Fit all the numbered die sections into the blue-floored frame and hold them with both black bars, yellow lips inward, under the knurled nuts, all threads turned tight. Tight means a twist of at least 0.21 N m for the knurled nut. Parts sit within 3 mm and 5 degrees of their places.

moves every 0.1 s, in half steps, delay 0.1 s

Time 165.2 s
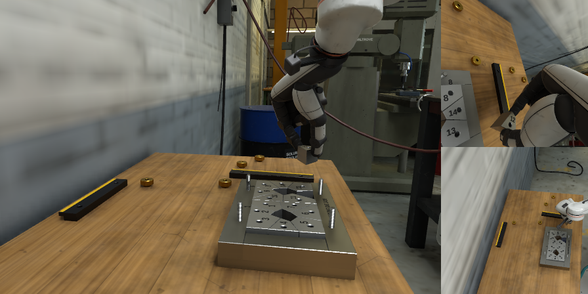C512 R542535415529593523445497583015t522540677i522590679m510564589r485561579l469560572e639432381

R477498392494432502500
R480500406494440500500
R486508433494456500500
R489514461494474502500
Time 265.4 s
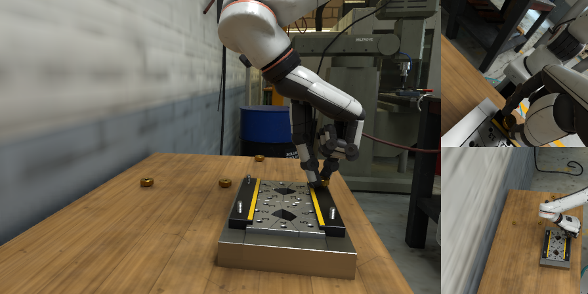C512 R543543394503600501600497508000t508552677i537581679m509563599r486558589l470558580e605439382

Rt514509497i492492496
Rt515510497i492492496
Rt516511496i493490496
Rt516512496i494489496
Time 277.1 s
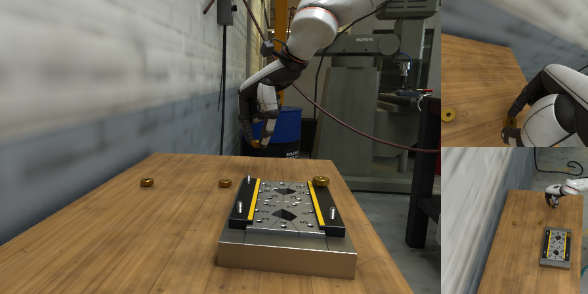C512 R521537448499600504438496578009t521544676i524585678m509564589r486561580l469559573e632432384

R482498405496444501500
R483500409494446502500
R484500413494448502500t506527491
R485500415494448500500
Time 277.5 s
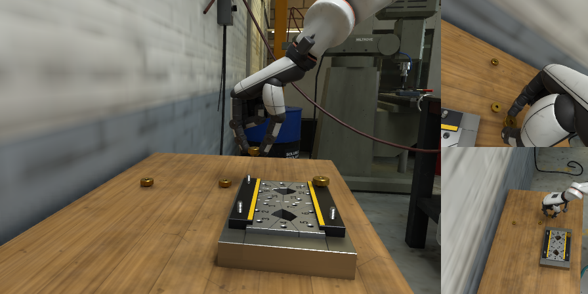C512 R517537427498600503411497545009t521544676i524585678m509564589r486561580l469559573e639432381

R484498413496448499500
R484498411496448501500
R485500417494452502500
R489500439494464502500
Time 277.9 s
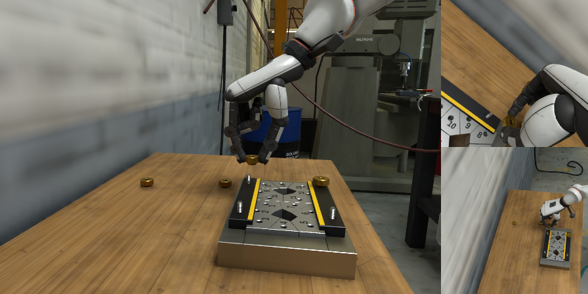C512 R513537407498600502400498507009t523544676i524585678m509564589r486561580l469559573e640432380

R494498462494478500500
R497498482496490499500
hold
hold
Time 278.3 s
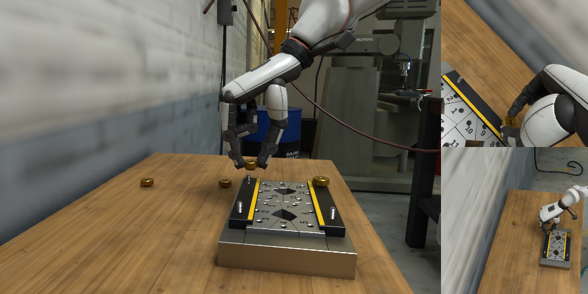C512 R512537400498600500400498492009t523544676i524585678m509564589r486561580l469559573e638432381

hold
R501498502498500501500
hold
R501502502
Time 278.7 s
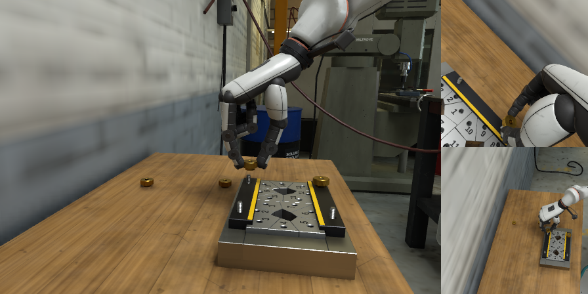C512 R512537400498600499400498492009t523544676i524585678m509564589r486561580l469559573e637432381

R499506502
R499510502
R501508502
R502508501
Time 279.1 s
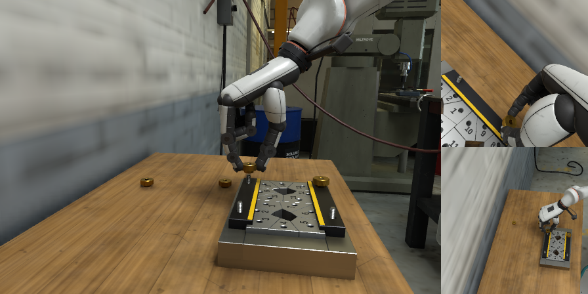C512 R511539400498600499400498492009t523544676i524585678m509564589r486561580l469559573e636432381

R502508501
R500508500
R500508500
R502506499
